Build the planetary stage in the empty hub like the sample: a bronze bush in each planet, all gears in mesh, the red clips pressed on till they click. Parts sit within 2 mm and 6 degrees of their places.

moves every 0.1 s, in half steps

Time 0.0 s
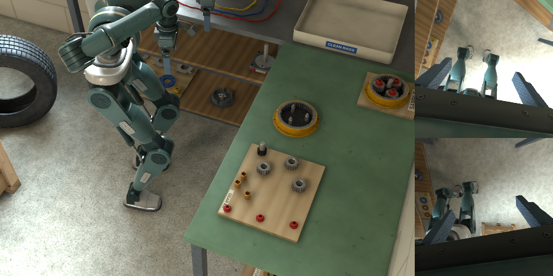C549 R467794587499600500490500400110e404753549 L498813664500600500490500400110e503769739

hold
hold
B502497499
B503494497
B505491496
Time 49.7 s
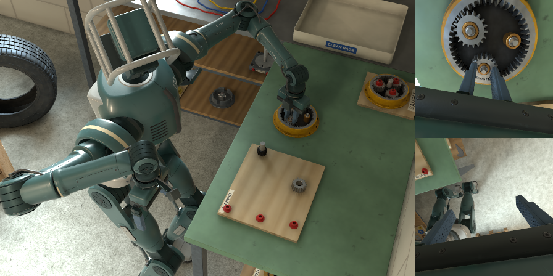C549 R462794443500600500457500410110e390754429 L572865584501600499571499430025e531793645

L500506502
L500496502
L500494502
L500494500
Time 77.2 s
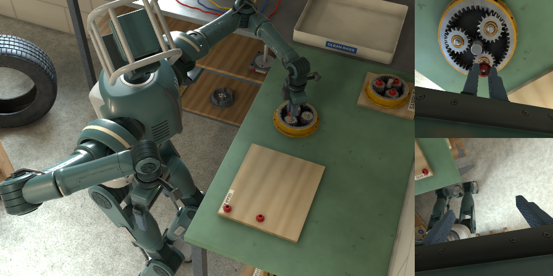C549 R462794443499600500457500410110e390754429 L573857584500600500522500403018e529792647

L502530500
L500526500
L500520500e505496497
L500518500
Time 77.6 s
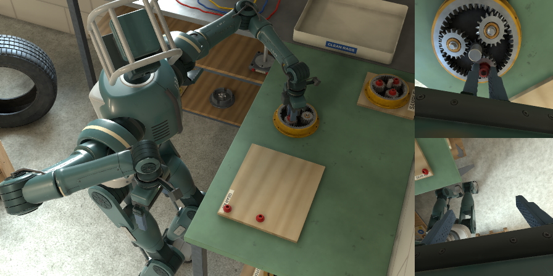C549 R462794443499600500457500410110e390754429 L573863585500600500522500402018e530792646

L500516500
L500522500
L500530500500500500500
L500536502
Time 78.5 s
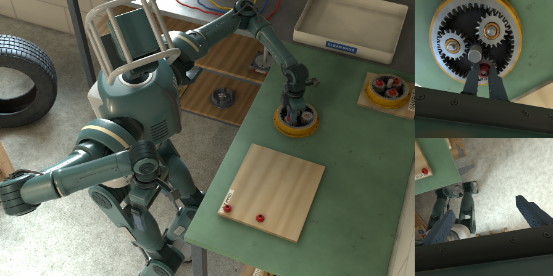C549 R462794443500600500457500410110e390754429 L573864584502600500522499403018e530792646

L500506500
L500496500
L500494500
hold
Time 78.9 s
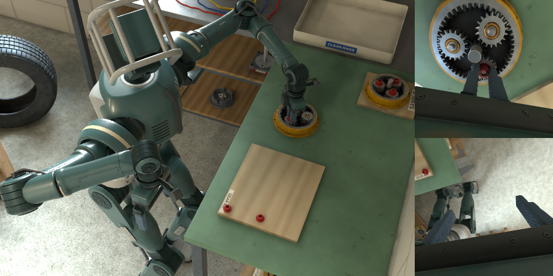C549 R463794443499600500457500410110e390754429 L573864584501600500522499402018e530792646

hold
hold
L500500500
hold
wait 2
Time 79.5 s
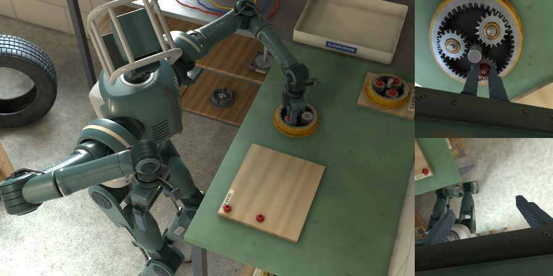C549 R462794443499600500457500410110e390754429 L573864584501600500522499403018e530792646

L500500500500500500510
hold
hold
hold
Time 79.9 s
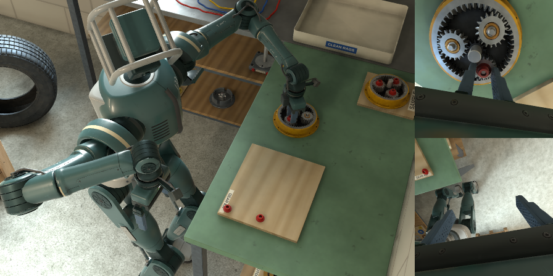C549 R462794443499600500457500410110e390754429 L573864584501600500522499403028e530792646

L498494502
L500478502
L498464498
L496458489500500502500
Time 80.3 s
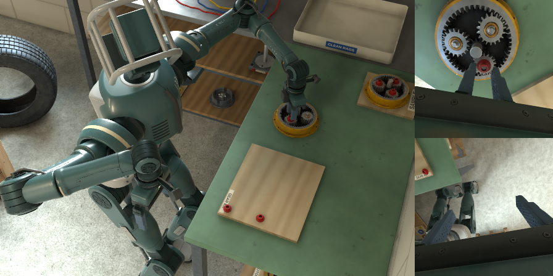C549 R462794443499600500457500410110e390754429 L572859584501600500522499403028e529792647

L491462474500500502506
L483476450
L475492428502498500500
L469500408
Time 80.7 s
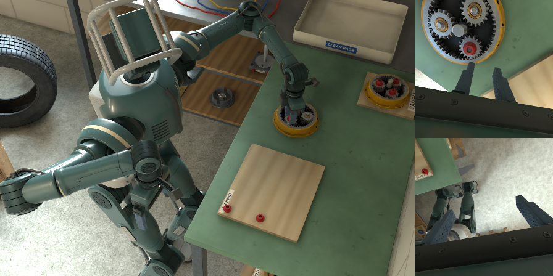C549 R462794443499600500457500410110e390754429 L569854573500600500523500403034e534791642

L465500399500496500500
L463500397e549496428
L463500397e548496422
L465500397500498500500e541498414
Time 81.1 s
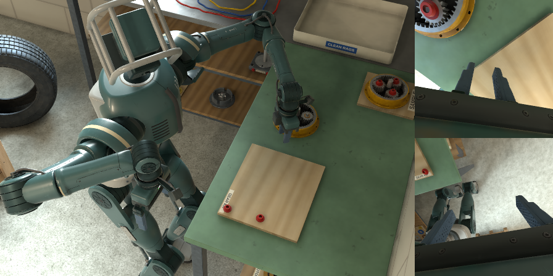C549 R462794443499600500457500410110e390753429 L561854551500600500525500403034e544790627

L465502397e538500410
L466500395498496500500
L466500395
L464500395
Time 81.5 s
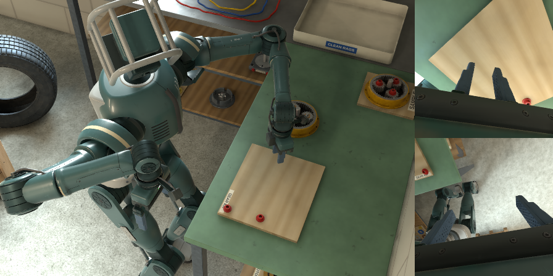C549 R462794443499600500457500410110e390754429 L554854529500600500527500404034e551791608

L463500397500498500500
L465500397
L465500397500496500500
L463500397
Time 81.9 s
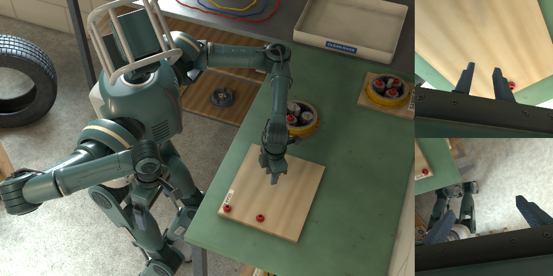C549 R462794443499600500457500410110e390754429 L546855508500600501529501404034e553792586

L463500397498498500500
L465500397498498500500
L469504408
L476516426
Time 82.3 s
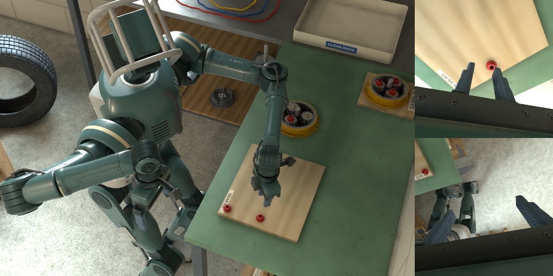C549 R462794443499600500457500410110e390754429 L539855488500600500530500405034e549793565

L483528450498498500500
L492534476
L498530491
hold
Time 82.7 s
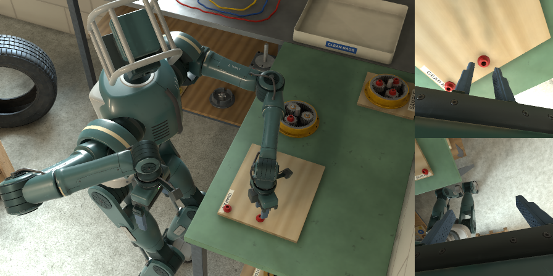C549 R462794443499600500457500410110e390754429 L537861483500600500531500405034e546797558

L500504500
hold
hold
L502508500
L500520500
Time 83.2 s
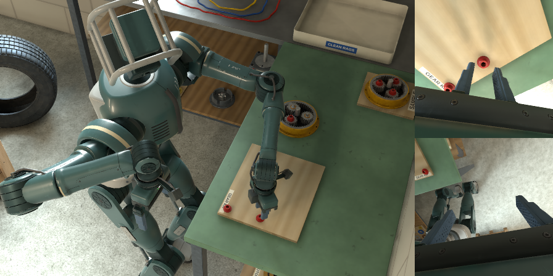C549 R462794443499600500457500410110e390754429 L538862483500600499531499405034e546797558

L498530500
L498534500
L500532500500502500500
L500526502
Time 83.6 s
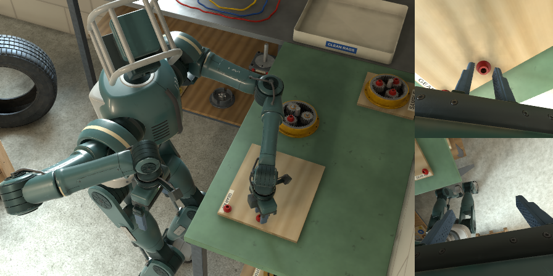C549 R462794443499600500457500410110e390754429 L537869483500600500530499405034e545800557

hold
L498504500
hold
L500500500500500498474
hold
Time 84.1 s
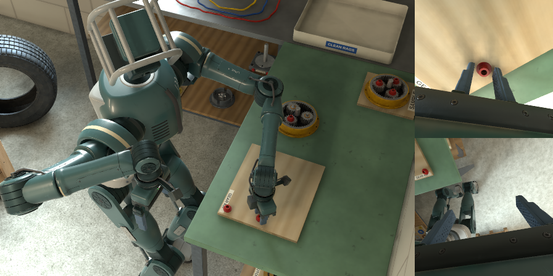C549 R462794443499600500457500410110e390754429 L537870483501600500530499405031e545801557

L500500500
hold
hold
hold
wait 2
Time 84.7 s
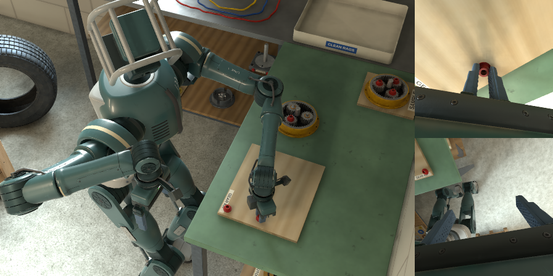C549 R462794443499600500457500410110e390754429 L537870483501600500530499405018e545801557

L500484500
L502466502
L506442511500500502500
L511428525e517458530
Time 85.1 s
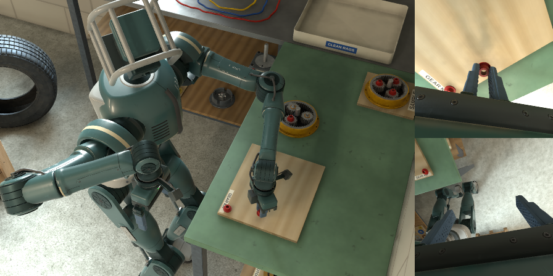C549 R462794443499600500457500410110e390754429 L538862484501600499530499405018e546798559

L525434550e524454552
L535452572e527466571
L543474592
L548488599
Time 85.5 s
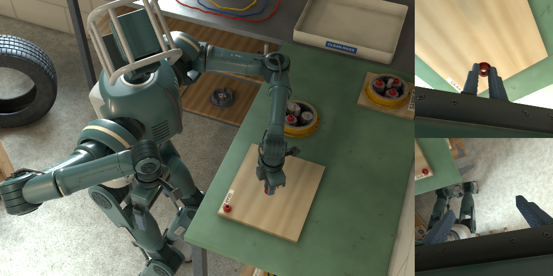C549 R462794443499600500457500410110e390754429 L545853500501600499530499405018e551791573

L549502603
L549502603
L549500603
L549500603
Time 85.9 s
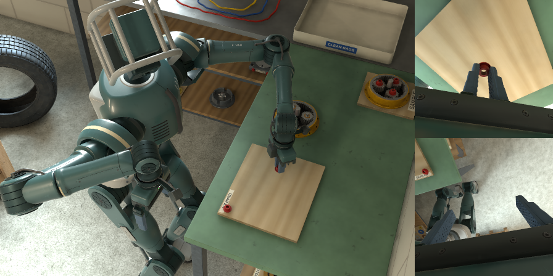C549 R462794443499600500457500410110e390754429 L556853522500600499530499405018e553791595

L549500603
L549500603
L549500601502498500500
L549500601
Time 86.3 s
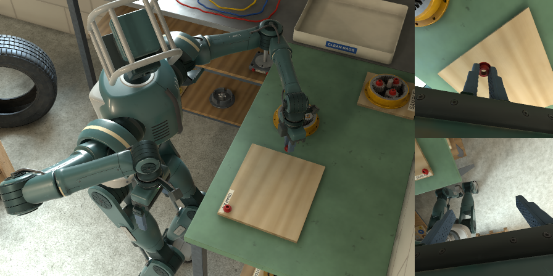C549 R462794443499600500457500410110e390754429 L566853543500600500531500405018e549791615

L551502604e467494577
L549502603
L549500603
L549500601
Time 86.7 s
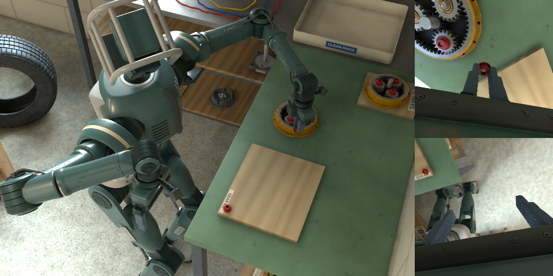C549 R462794443499600500457500410110e390754429 L576853565500600500531500405018e542790630

L551500602500500500500
L548500599
L542500588
L535500572
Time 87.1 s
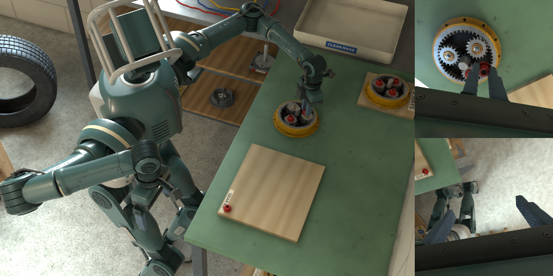C549 R462794443499600500457500410110e390754429 L586853584500600500531500405018e535791640

L522508545
L512514523
L505512507
L502504502
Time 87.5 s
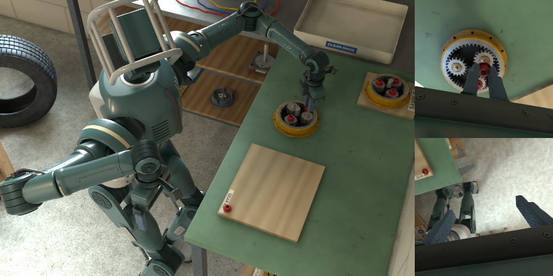C549 R462794443499600500457500410110e390754429 L588855589500600500531500405018e534791642

hold
hold
L500510498
L502522498
L502532498
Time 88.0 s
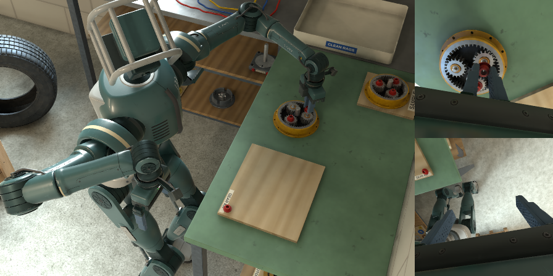C549 R462794443499600500457500410110e390754429 L588857589500600500531500405018e534792642

L500532500
L500526500
L500520500
L500518498
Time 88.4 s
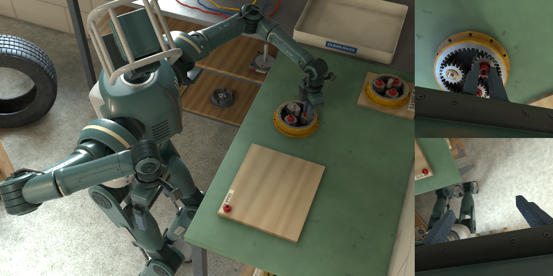C549 R462794443499600500457500410110e390754429 L588863589500600500531500405018e535794641

L500518500
L500520500e500498500
L500528500e503500496
L500534500
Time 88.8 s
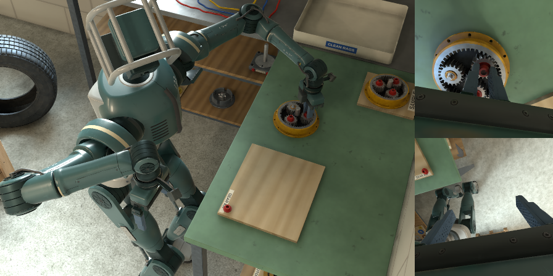C549 R462794443500600500457500410110e390754429 L588863589501600500531500405018e535793641

L500540500
L500540500
hold
L500526500
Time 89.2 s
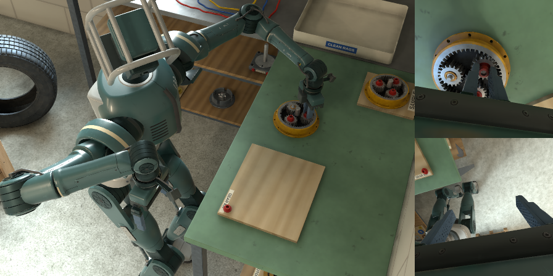C549 R462794443500600500457500410110e390754429 L588864589501600500531500405018e535793640

L500516500
L500504500
L500496500
L500494498
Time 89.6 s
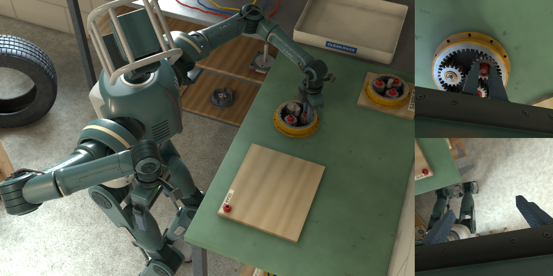C549 R463794443499600500457500410110e390754429 L588864589501600500531500405018e535793641

hold
hold
hold
L500500500
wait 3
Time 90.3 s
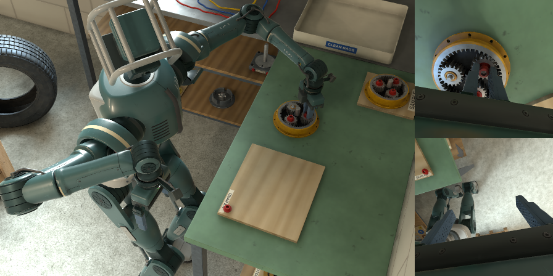C549 R462794443499600500457500410110e390754429 L588864589501600500531500405018e535793641

L500500500500500500510
hold
hold
hold
